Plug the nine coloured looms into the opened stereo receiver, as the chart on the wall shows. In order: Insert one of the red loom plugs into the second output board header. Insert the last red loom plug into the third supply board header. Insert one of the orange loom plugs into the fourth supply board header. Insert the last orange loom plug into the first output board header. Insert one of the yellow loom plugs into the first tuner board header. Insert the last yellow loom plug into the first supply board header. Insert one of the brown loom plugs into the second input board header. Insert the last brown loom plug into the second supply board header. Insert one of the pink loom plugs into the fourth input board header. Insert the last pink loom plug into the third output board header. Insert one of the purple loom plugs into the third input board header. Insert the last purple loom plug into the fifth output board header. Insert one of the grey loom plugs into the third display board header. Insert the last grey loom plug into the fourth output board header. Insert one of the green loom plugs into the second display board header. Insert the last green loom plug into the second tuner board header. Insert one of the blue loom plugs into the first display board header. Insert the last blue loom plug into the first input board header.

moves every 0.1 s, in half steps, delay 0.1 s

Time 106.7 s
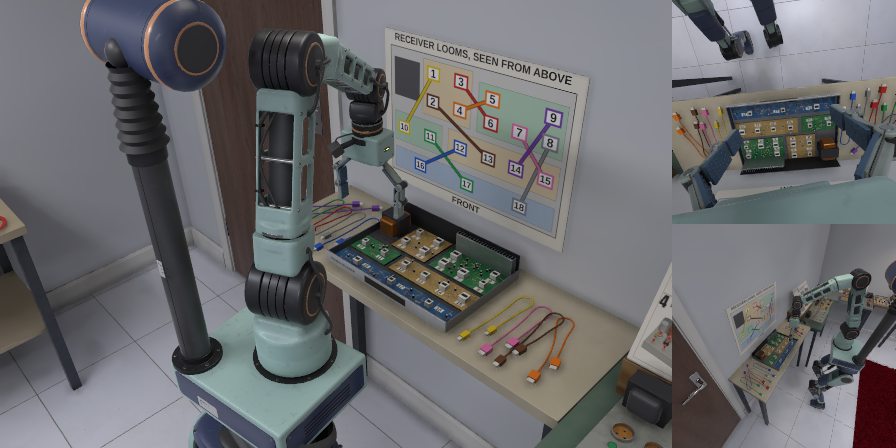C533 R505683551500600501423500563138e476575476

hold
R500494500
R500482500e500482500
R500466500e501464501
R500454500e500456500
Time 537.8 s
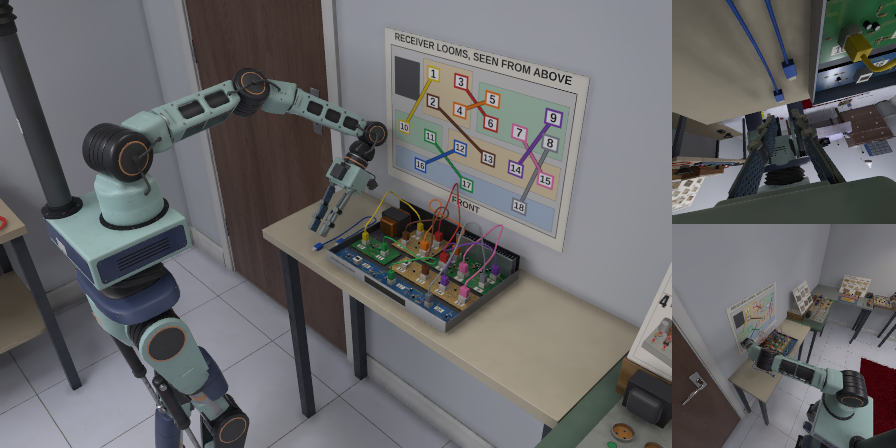C533 R474731605448571452567500426027e436639617

R500532500
R500516500
R500504500
hold
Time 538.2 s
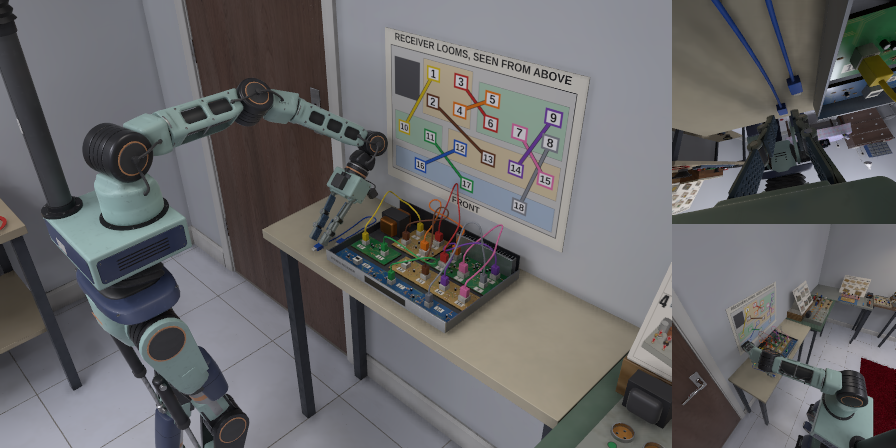C533 R474737605448570452568500426027e437645616

hold
hold
R500506500
R500514500500502500500
R500516500
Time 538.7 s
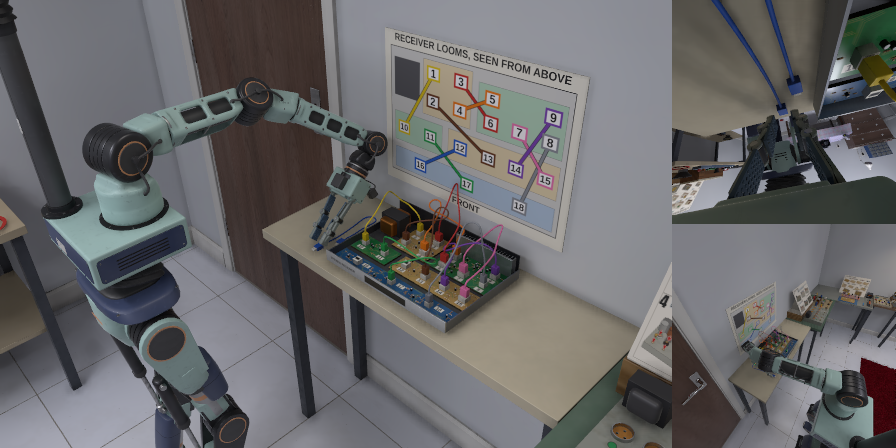C533 R474737605448571452568500426027e437645616

R501514498
R500508500
hold
hold
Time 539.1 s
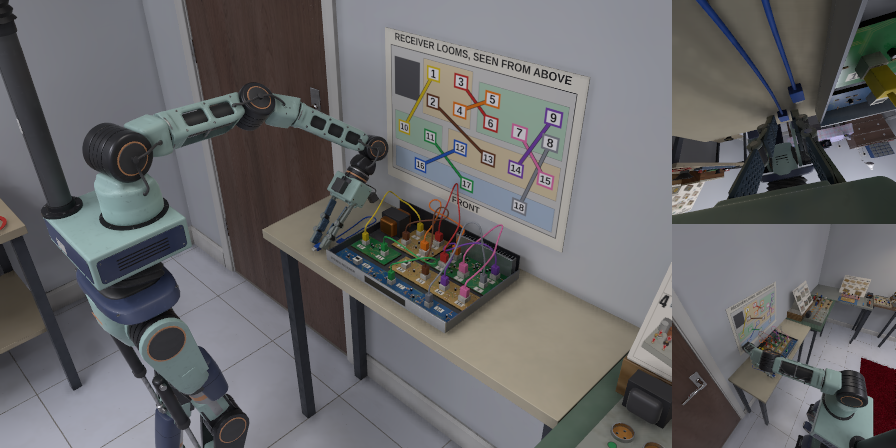C533 R474740605447571452567500426027e438648615

R500500500500500500473
hold
hold
hold
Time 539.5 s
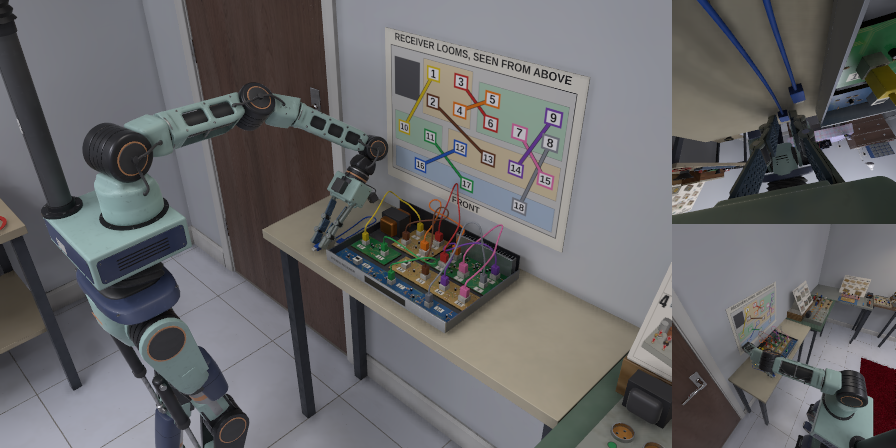C533 R474740605447571452567500426016e438648615

hold
hold
hold
hold
R500472500
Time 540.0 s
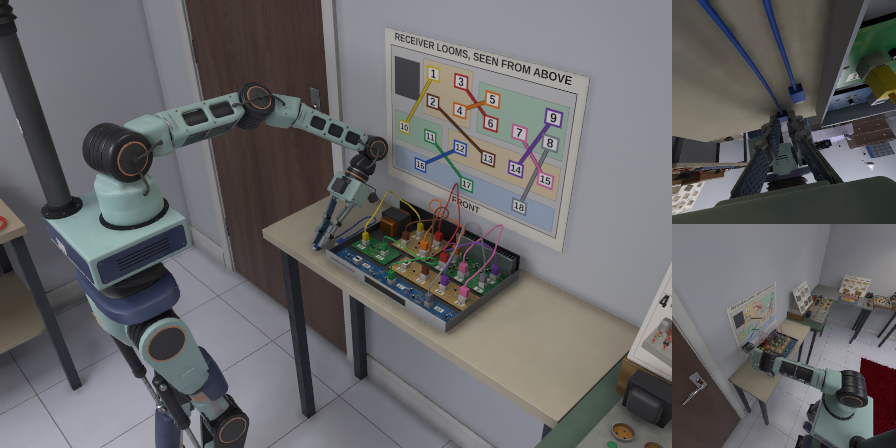C533 R474740605447571452567500426015e438648615

R500442500
R500424500502500497500
R501418498505500494500
R506410499509500491500
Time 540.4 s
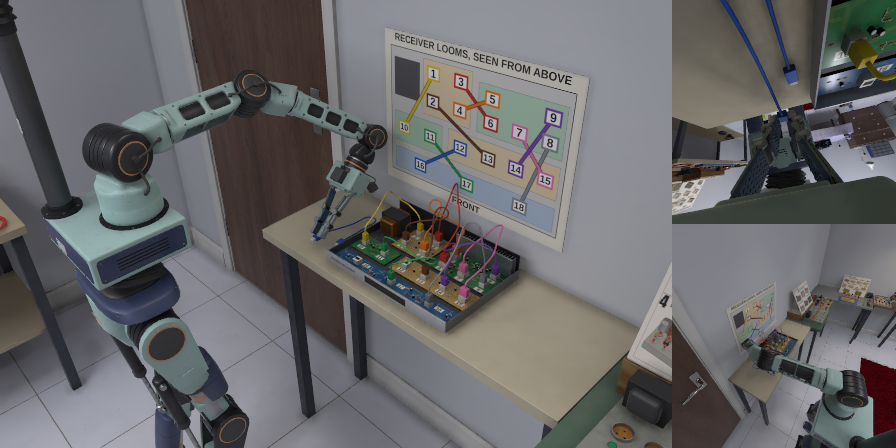C533 R474730605448572453567500426015e436638617

R507402500511500488500
R507400500513500485500
R507400497515500483500
R507400497516500482500
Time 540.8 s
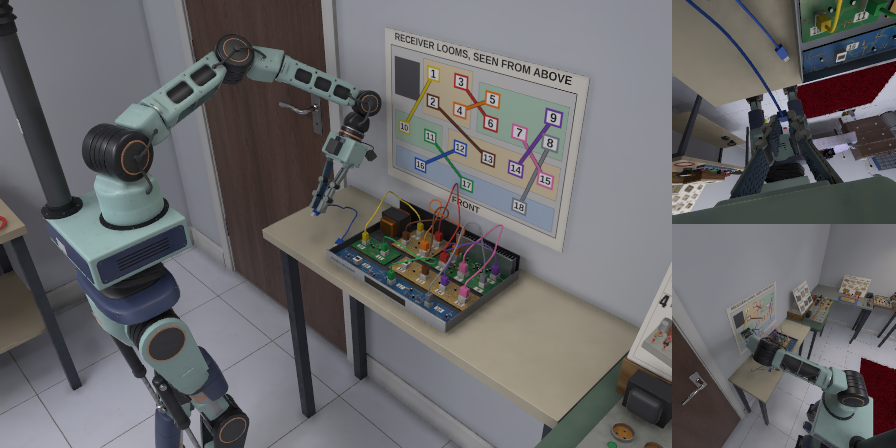C533 R475709605455580460567500425015e428616619

R508398499516500482500
R508398499515500483500
R507400500515500483500
R507400500515500483500
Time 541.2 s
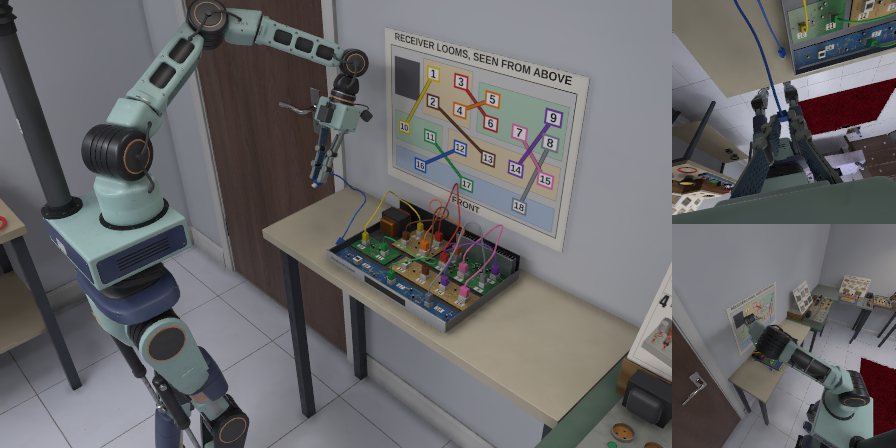C533 R477690604466589470567500425015e418594614

R507398497515500483500e453432466
R508398496515500483500
R508400496515500483500
R510400490515500483500
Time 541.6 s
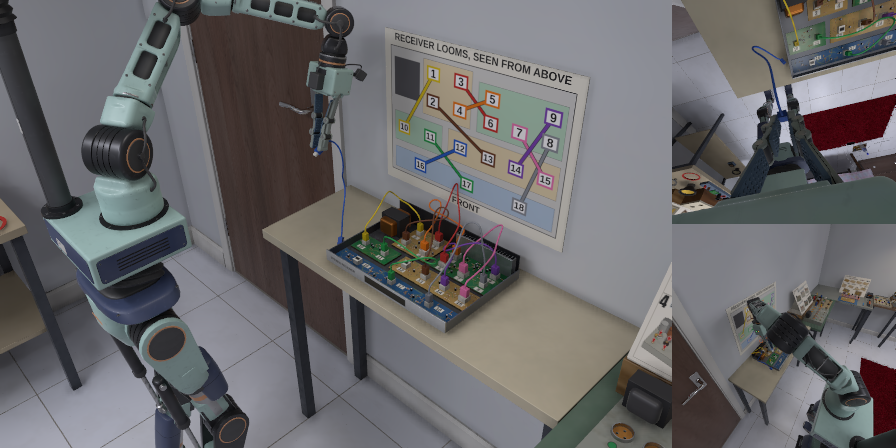C533 R478665604480596483567500425015e407578606

R512402479515500483500
R515408466515500483500
R517416453513500485500
R520434435511500488500
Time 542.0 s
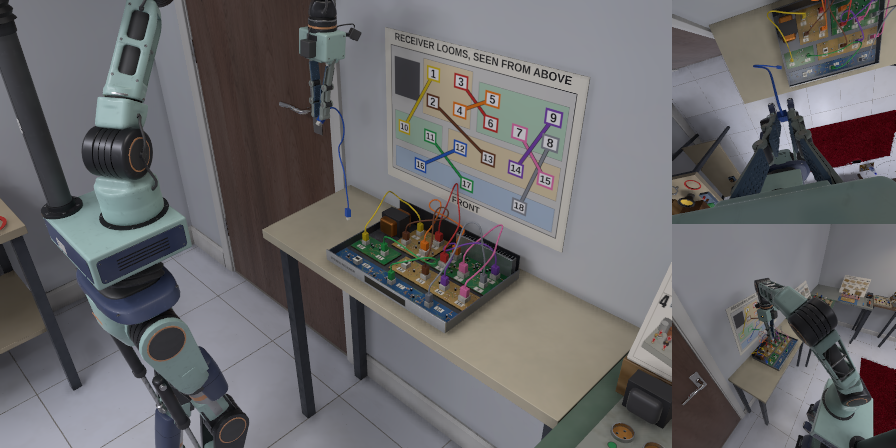C533 R480645601492599493567500426015e399566594

R521452419506500492500
R522474408502500497500
R520490404501500498500
R522500405
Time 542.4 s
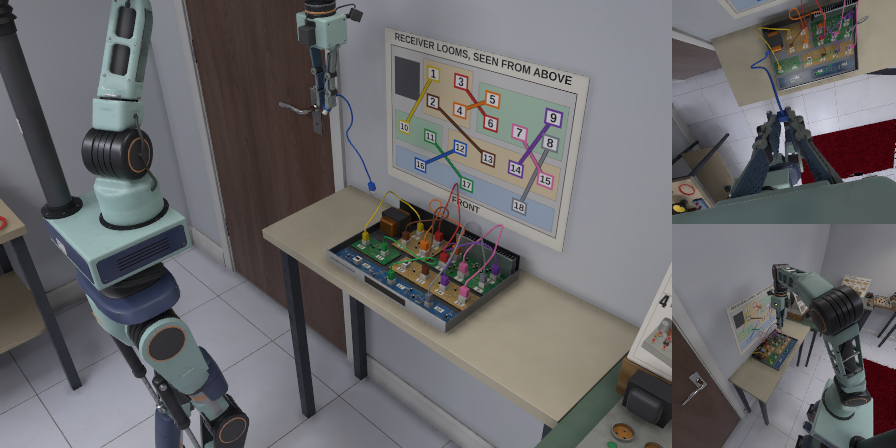C533 R485632583500600500567500426015e398560583

R518500414
R514500436
R509500457
R505500479
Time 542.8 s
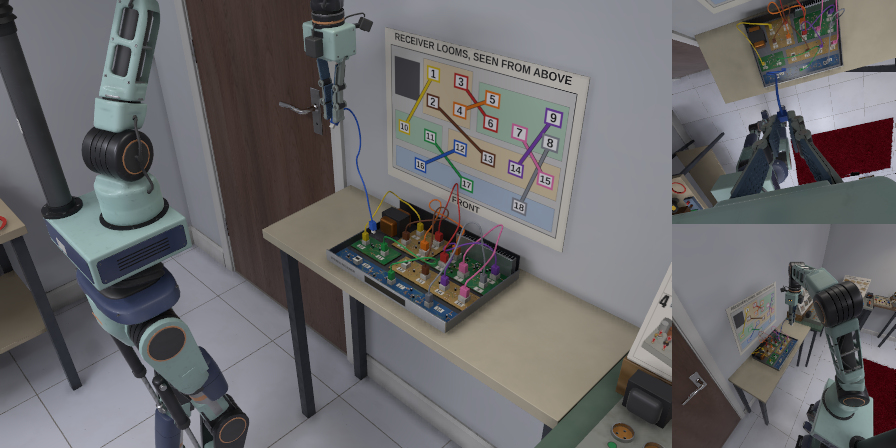C533 R489632564500600501567500426015e403560578

R502500494
hold
hold
hold
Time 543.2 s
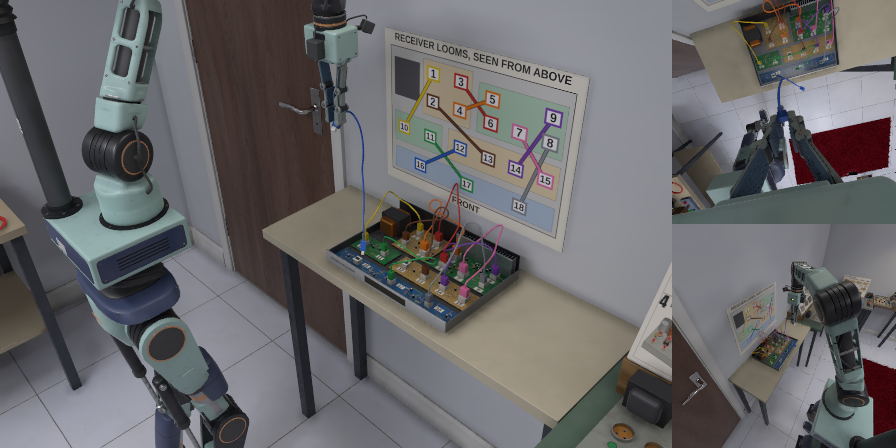C533 R490632562500600500567500426015e404560578

hold
hold
hold
hold
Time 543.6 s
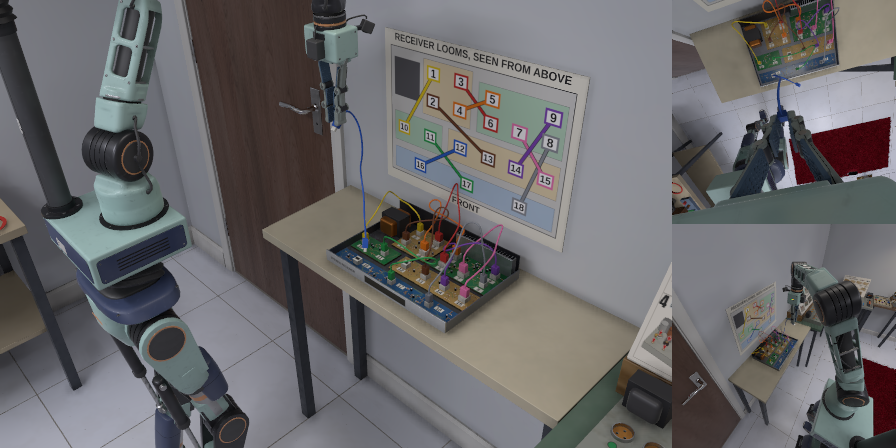C533 R490632562500600500567500426015e404560578

hold
hold
hold
hold
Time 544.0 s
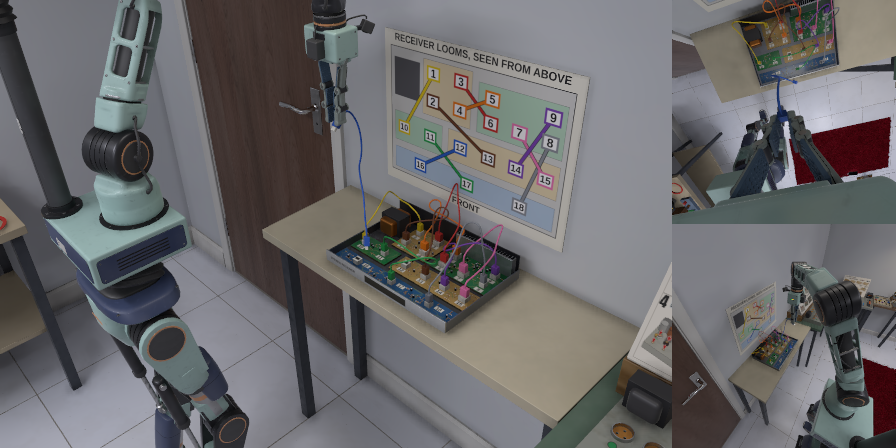C533 R490632562500600500567500426015e404560578

hold
hold
hold
hold
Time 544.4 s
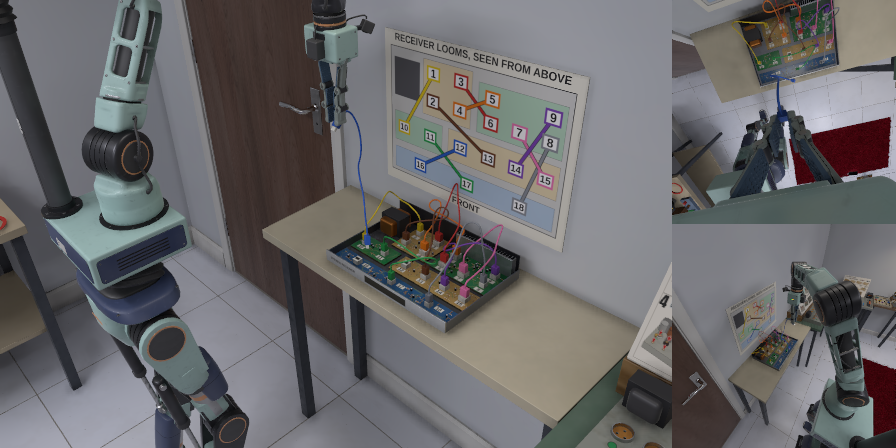C533 R490632562500600500567500426015e404560578

hold
hold
hold
hold
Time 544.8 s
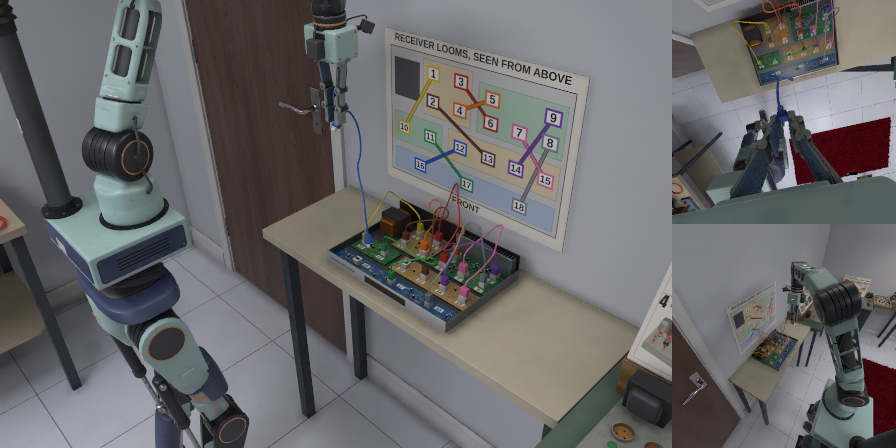C533 R490632562500600500567500426015e404560578

hold
hold
hold
hold
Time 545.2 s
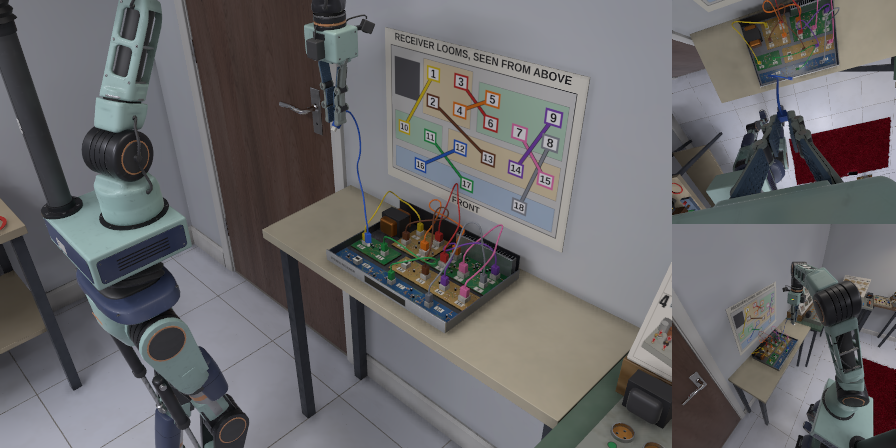C533 R490632562500600500567500426015e404560578

hold
hold
hold
hold
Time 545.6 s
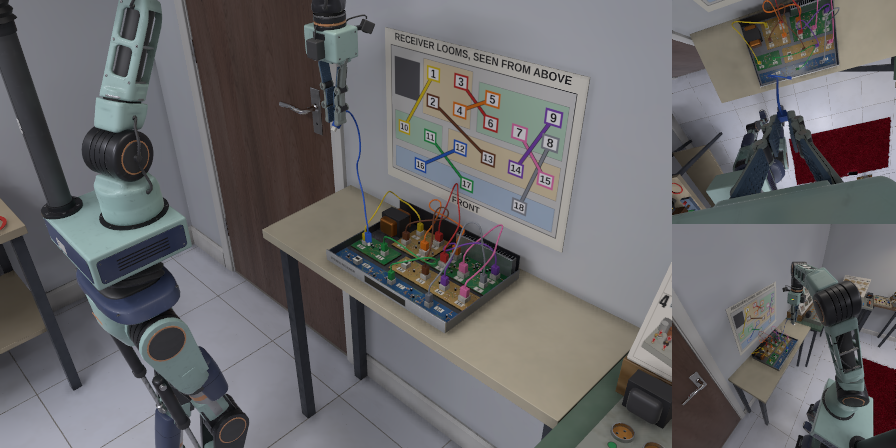C533 R490632562500600500567500426015e404560578

hold
hold
hold
hold
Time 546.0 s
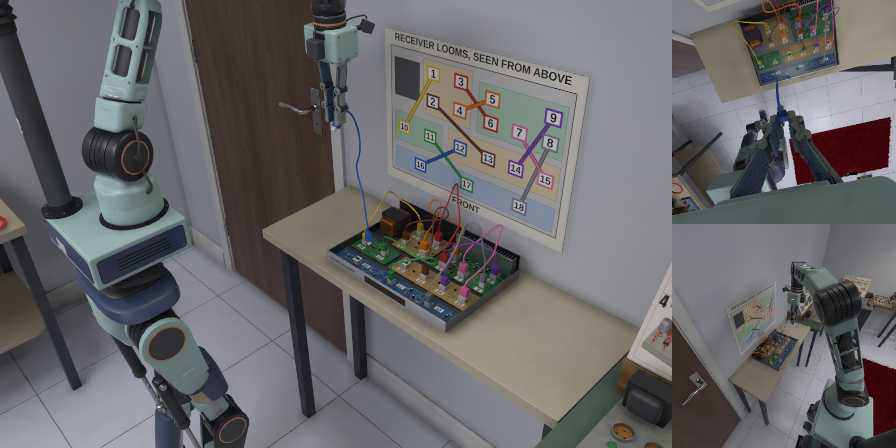C533 R490632562500600500567500426015e404560578

hold
hold
hold
hold
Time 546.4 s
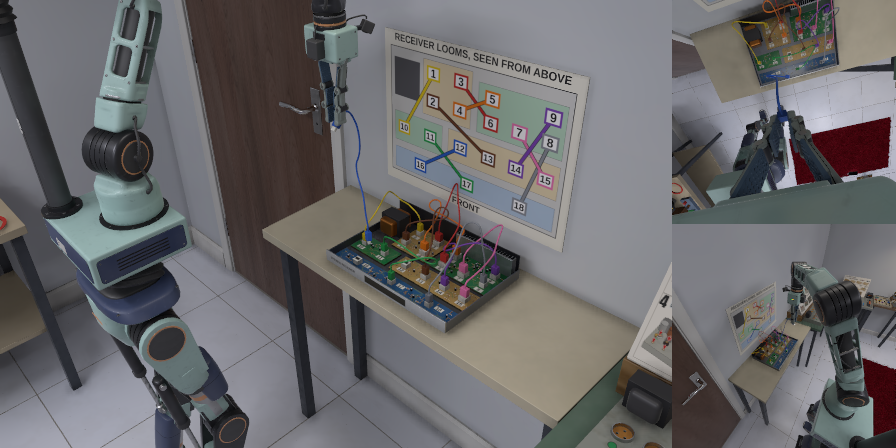C533 R490632562500600500567500426015e404560578

hold
hold
hold
hold
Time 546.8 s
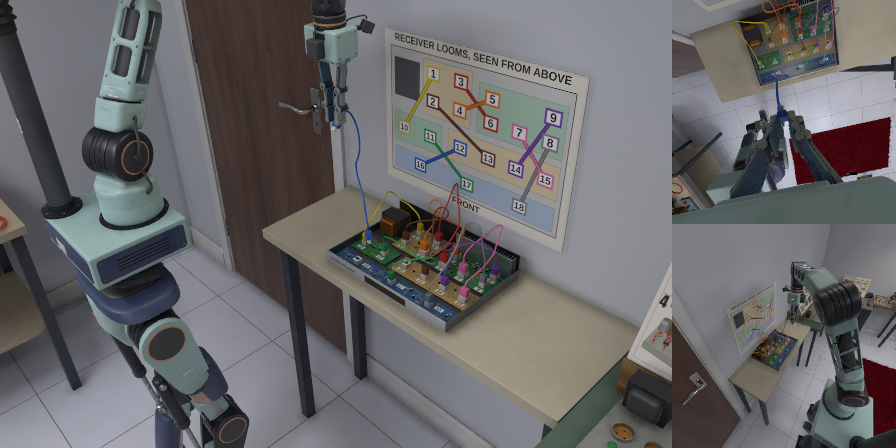C533 R490632562500600500567500426015e404560578

hold
hold
hold
hold
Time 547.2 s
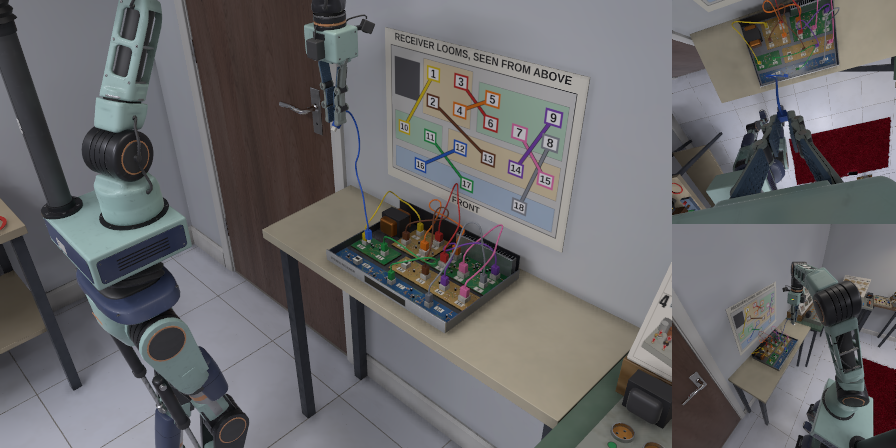C533 R490632562500600500567500426015e404560578

hold
hold
hold
hold
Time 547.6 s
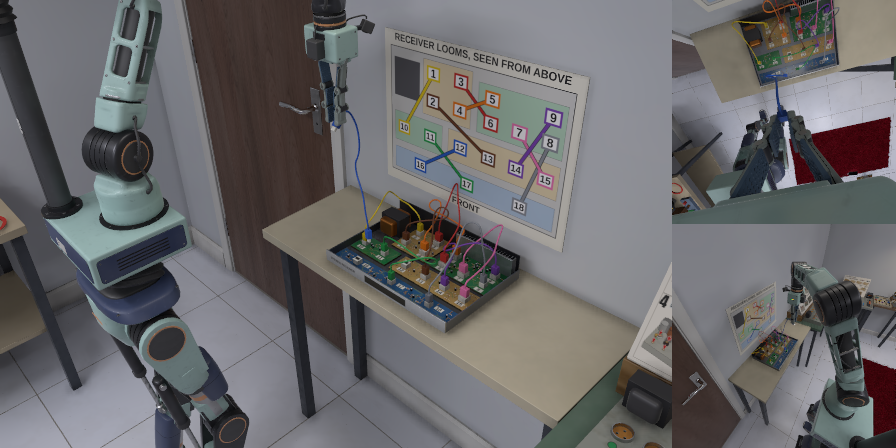C533 R490632562500600500567500426015e404560578

hold
hold
hold
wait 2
R499510502
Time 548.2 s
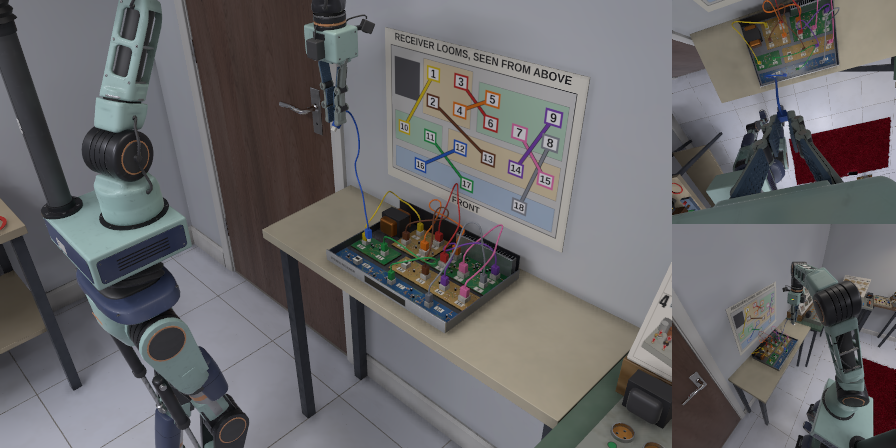C533 R490632562500600500567500426015e404560578

R499522504
R499526504
R499526504
R499526504
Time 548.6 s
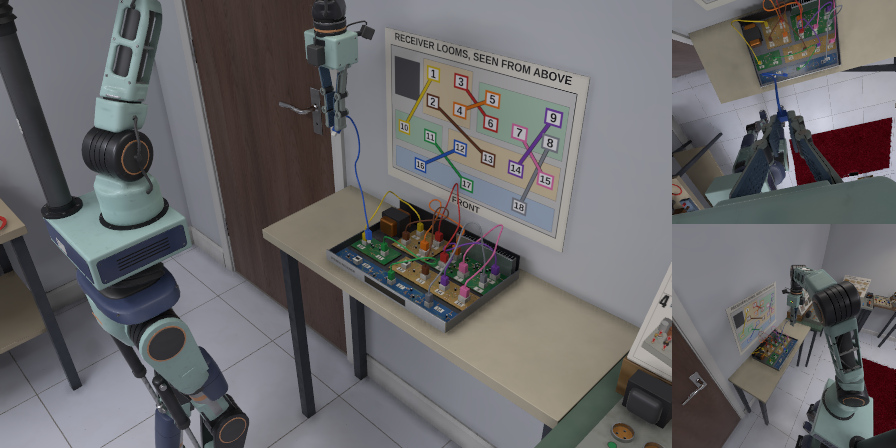C533 R490636562500600500567500426015e404560578

R499526504
R498526506
R498526506
R500526507
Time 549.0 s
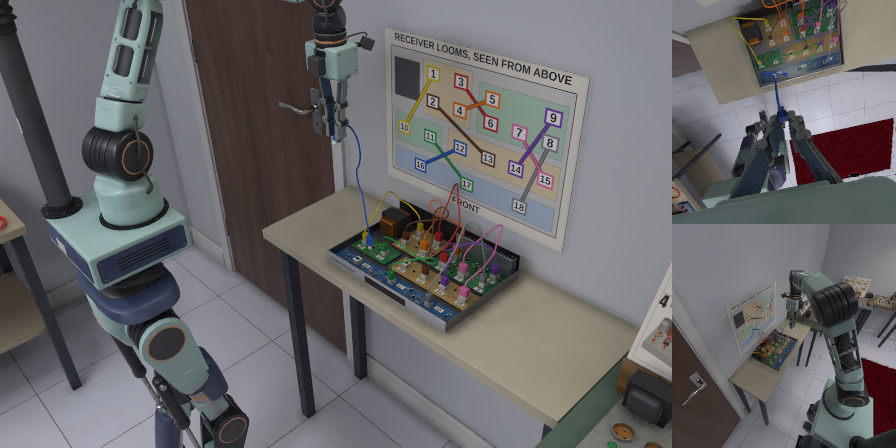C533 R490641563500600500567500426015e404561579

R501534506
R499552504
R498572503e515514521
R500588503501500498500e520518524
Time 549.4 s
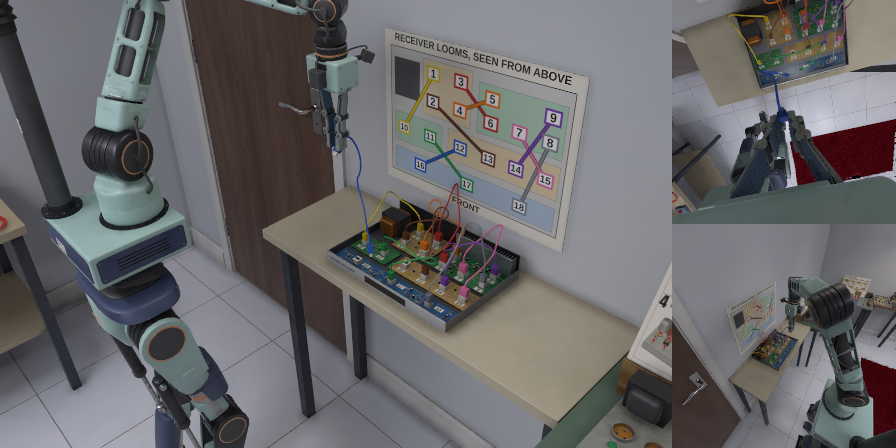C533 R489650565500600500567500426015e406562581

R502598504504500495500
R503594507511500488500
R504586515518500478500
R506576519523500472500
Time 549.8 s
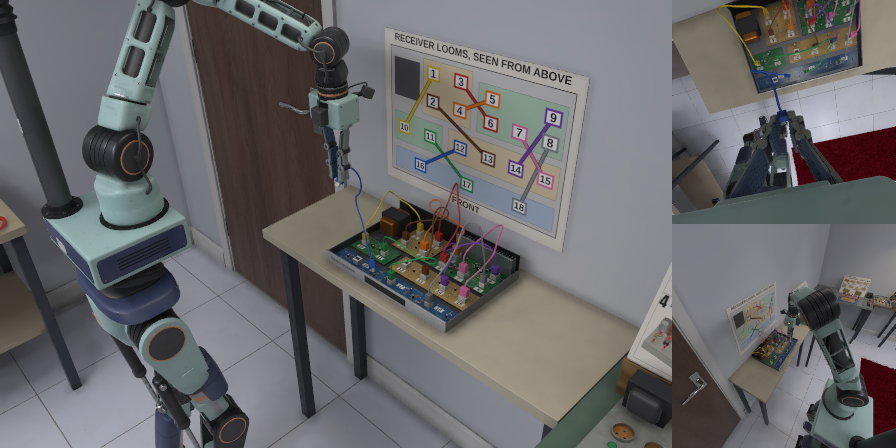C533 R490670566503600503567501426015e410566585

R506564519524500470500
R506562522527500470500
R506558522525500472500
R508560520525500472500
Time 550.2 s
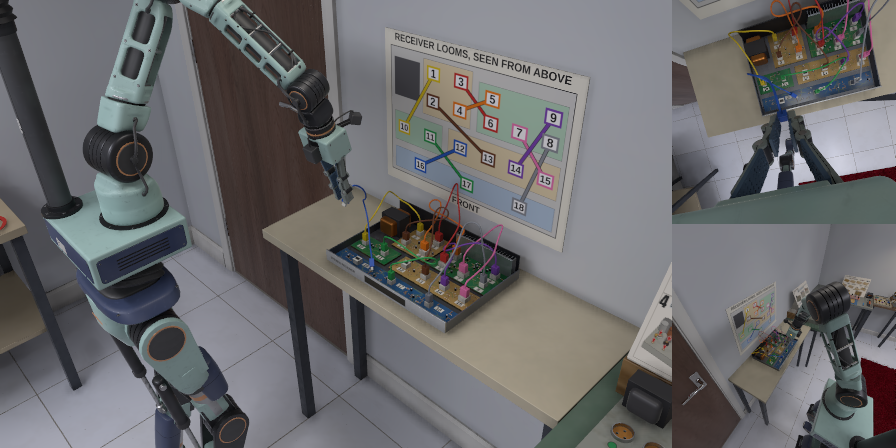C533 R491686570523595521567500426015e412563577

R508560520525500472500
R506562519525500472500e568530468
R508564520524500470500
R508570516522500474500
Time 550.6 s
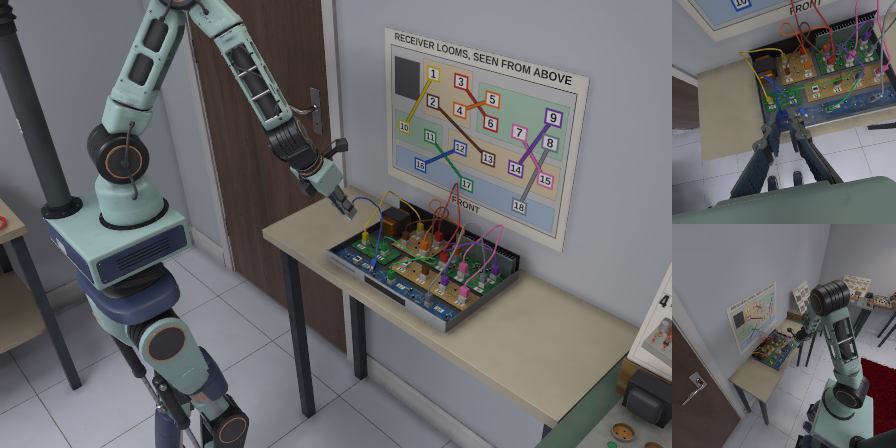C533 R492700574540584537567501426015e423566568

R509578511518500478500
R506578505511500485500
R504574501
R502560501502500497500
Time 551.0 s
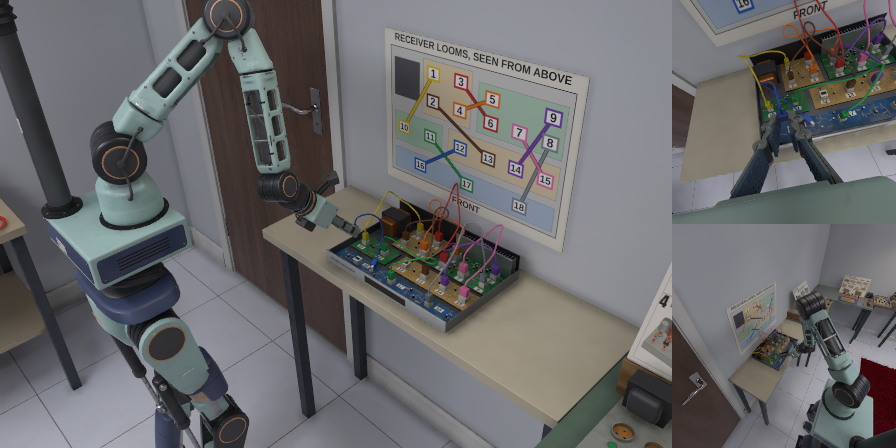C533 R493715577551573547567501426015e443584570

R502542501
R500522500
hold
hold
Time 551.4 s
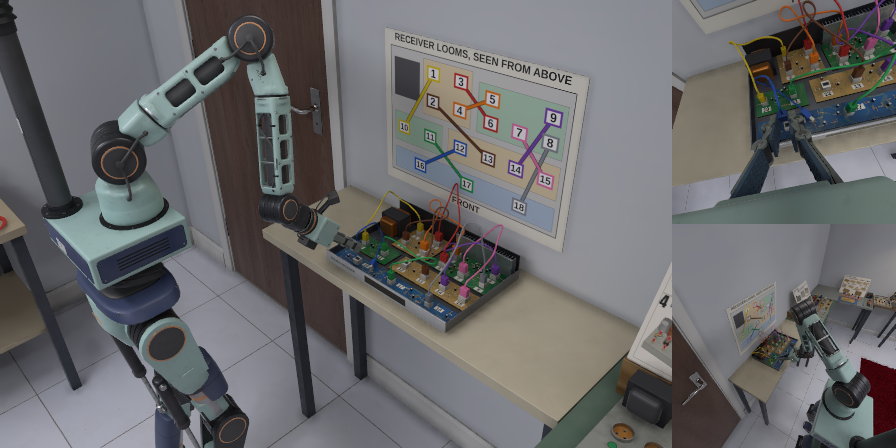C533 R493726577552571548567500426015e450594571

hold
hold
R500506500
R500514497500502500500
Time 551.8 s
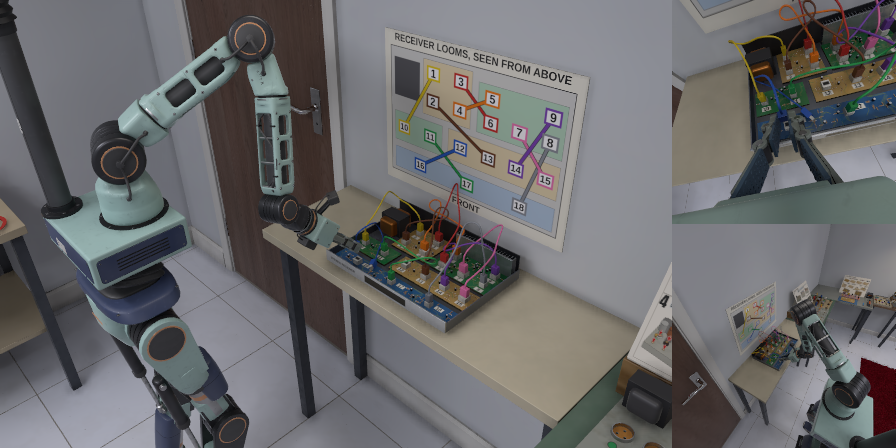C533 R493726577552571548567500426015e450594571

R500518497
R500516497
R500514497497500500500
R500510500
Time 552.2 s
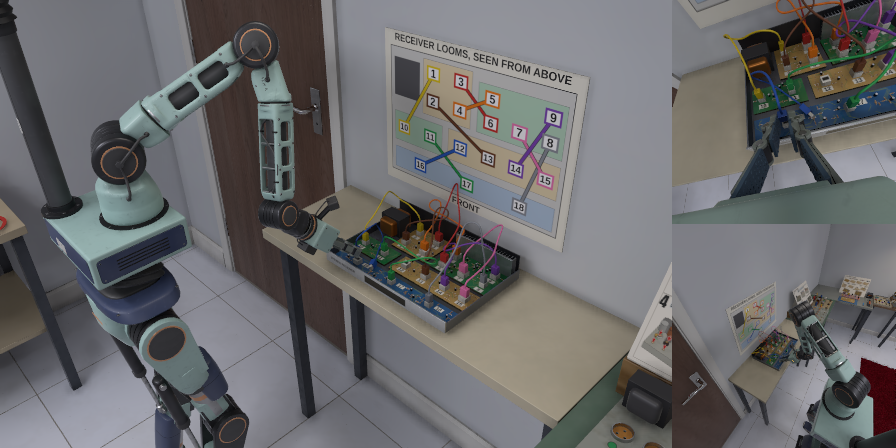C533 R493730576553571547566500425015e452597572

R500508503
R503510502
R502512501
R500514500
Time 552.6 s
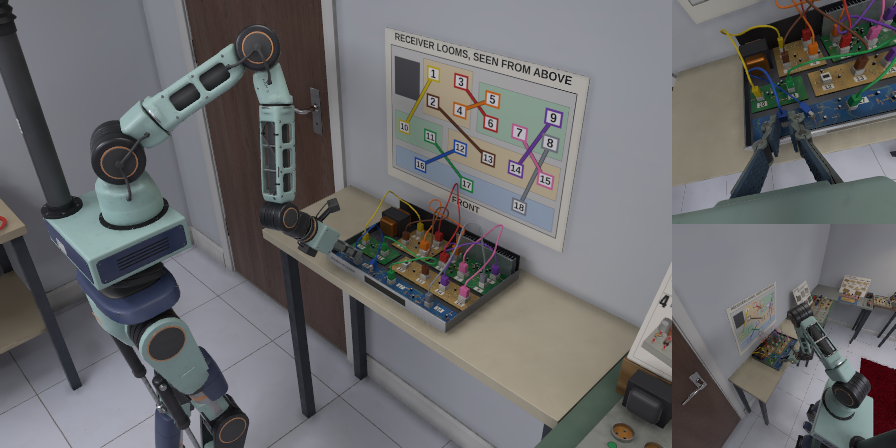C533 R493732577553571546567499425015e453599572

hold
hold
hold
R499514502
R499518502
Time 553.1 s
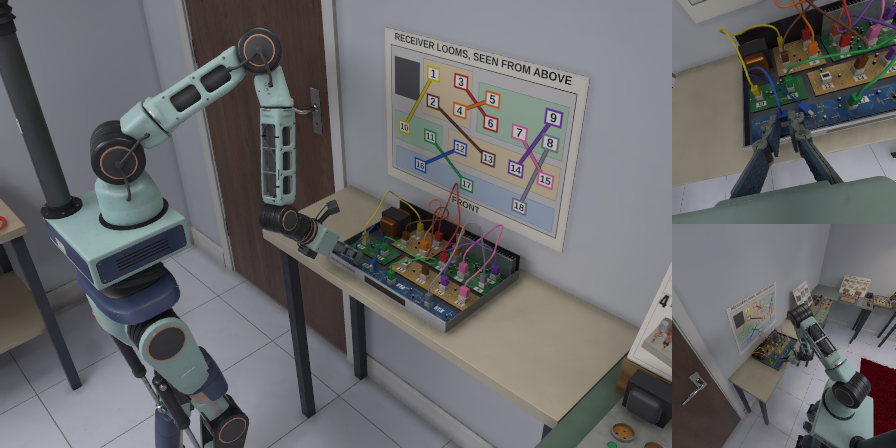C533 R493733576553571547566499425015e453600572

R499522502
R499520502
R499518502
hold
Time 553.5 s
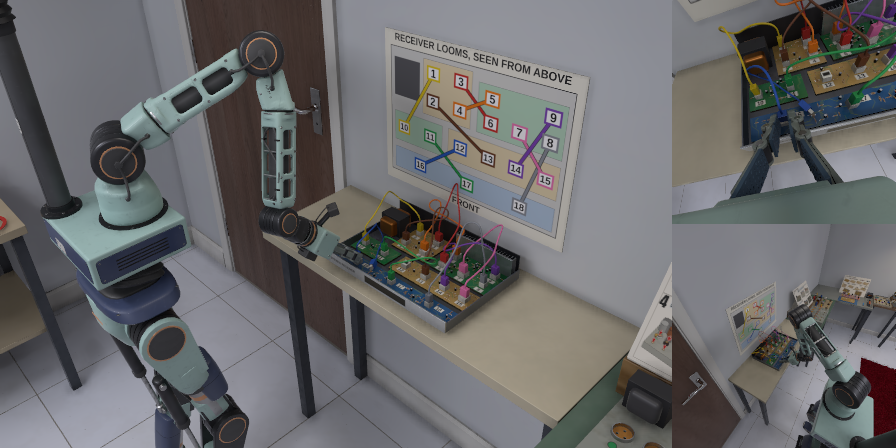C533 R493734576554570547566499425015e454602572

hold
R499508502
R499502502498500506510
R499500502499500504507
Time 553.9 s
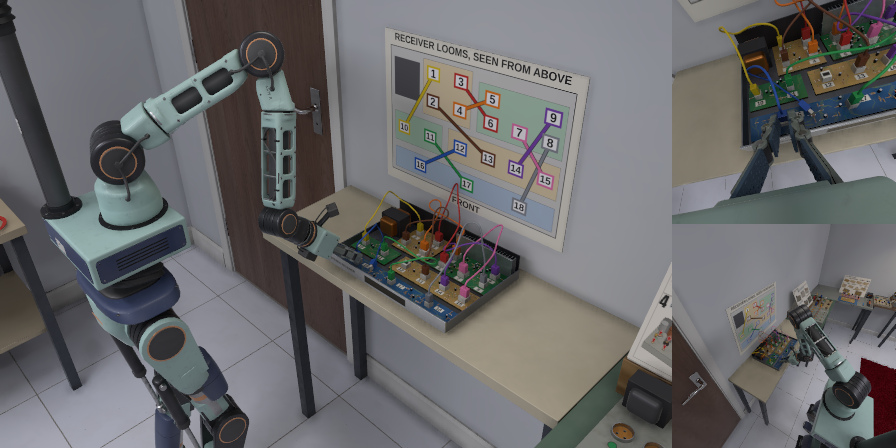C533 R493734576554570547566499425015e454602572

hold
hold
R498496499
R488480489
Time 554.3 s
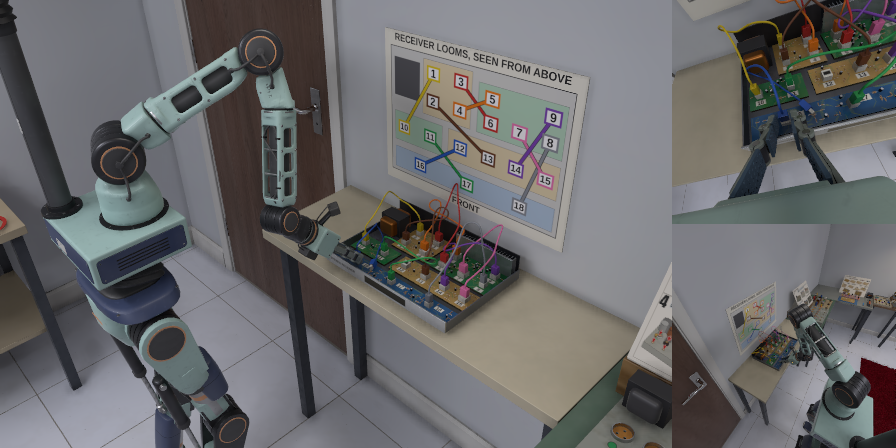C533 R493734577552571547566500425022e454601572

R475462477
R465442467
R460428464
R462422467e452428478
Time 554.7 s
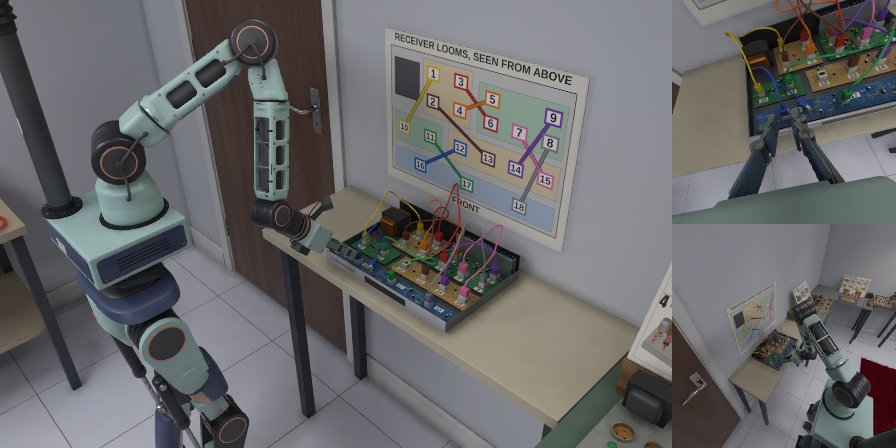C533 R488726572552571546566500425022e450594569

R465420470
R478430482
R493446493
R500464500
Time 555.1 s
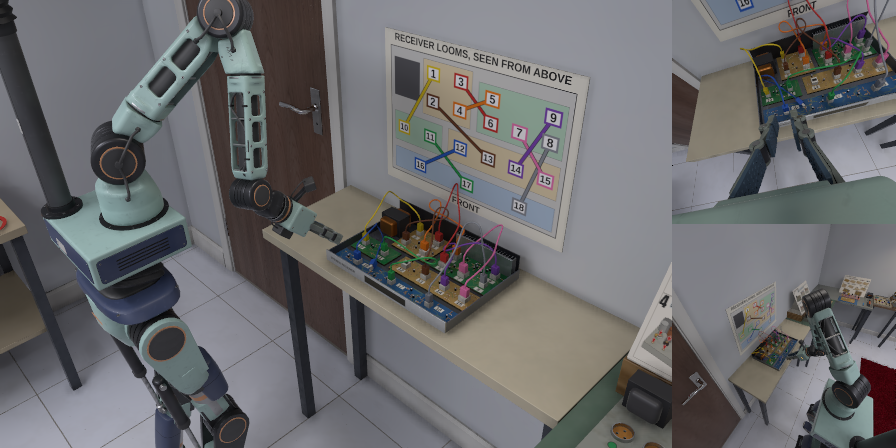C533 R481710566553571546566500425022e439578564

R500482500
hold
hold
hold
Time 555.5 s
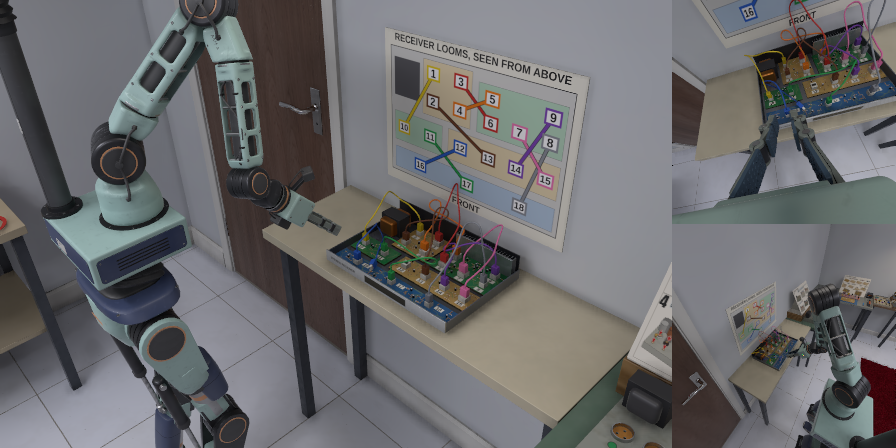C533 R481704566552571547566500425022e433573563

R513490512494498505508
R527478527488498513500
R539466538483500520500
R544462542480500525500
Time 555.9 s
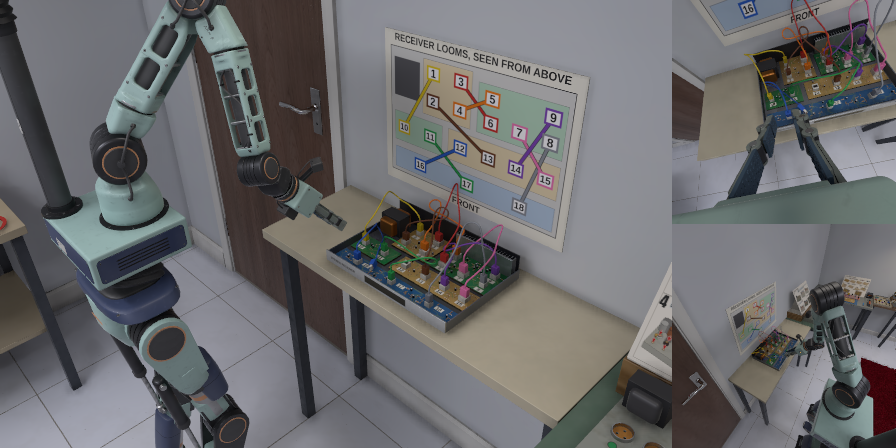C533 R485702570547577543567501426030e428569565

R545460540478500524500
R546460538479500522500e469492539
R545462537480502520500e484508560
R540468534480502520500
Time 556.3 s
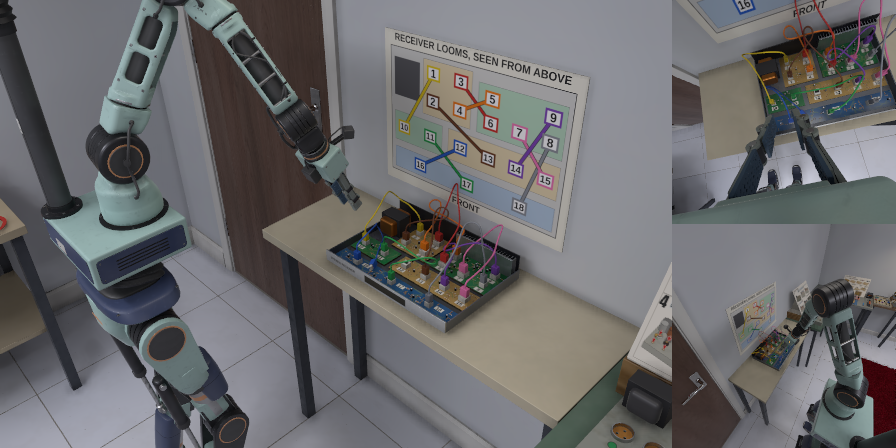C533 R495692578533590530567500426030e417563570

R530476527485502517500
R520484517489502512500
R511492508
R503496502499500502500
